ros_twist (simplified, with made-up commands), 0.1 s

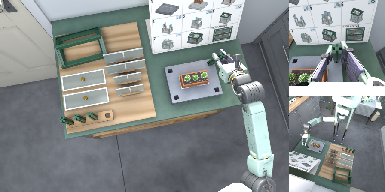R 871 -269 129, 81 15 -56, 12 -99 -9, 19. Base. Camera 519 84 1035, 22 -2 -98, -8 -100 1

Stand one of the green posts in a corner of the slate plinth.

twist: {linear: {x: 0.014, y: 0.017, z: 0.002}, angular: {x: -0.16, y: 0.18, z: -0.08}}
gripper: {position: 0.010}
cmd_vel: {linear: {x: 0.000, y: 0.000}, angular: {z: 0.00}}
